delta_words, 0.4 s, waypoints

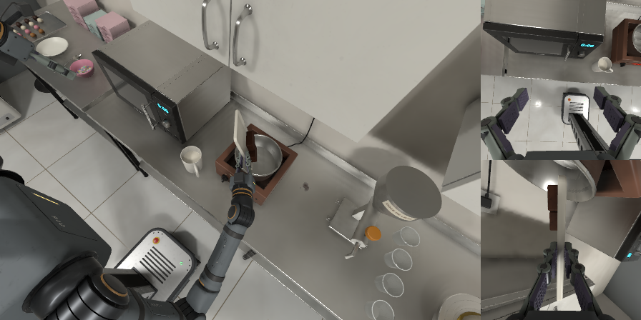R 64 708 380, 6 19 98, -93 35 -1, 10. L -486 484 527, 28 90 33, 85 -8 -52, 106. Camera 1860, 6 89 46, 100 -7 0

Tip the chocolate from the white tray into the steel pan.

R left 5 up 4 tipaway 1 cw 1 tipleft 8 close 10 L near 1 tipaway 0
